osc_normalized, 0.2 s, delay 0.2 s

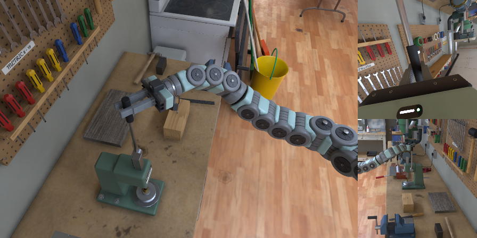R 899 55 507, 66 75 4, -75 66 -1, 23. Base. Camera 632 459 1057, 14 -59 -79, -97 -24 1

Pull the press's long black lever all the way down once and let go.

[-0.244, 0.000, -0.067, -0.199, -0.104, 0.028, 1.00, 0.000, 0.000, 0.000]
